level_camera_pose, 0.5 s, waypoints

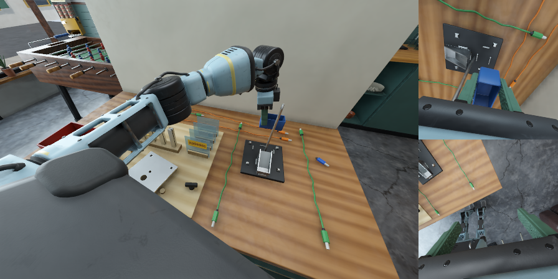R 393 116 18, -1 100 0, 85 1 -53, 110. L 209 354 466, 21 98 -5, 26 0 97, 39. Base. Head 32 45. Camera 522, 0 71 70, 100 0 0
R598529255499600500585501447110 L552589366521598495526500597039 B500500500 E500500

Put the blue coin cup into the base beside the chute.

R598529254 L552616363520598494527500596001
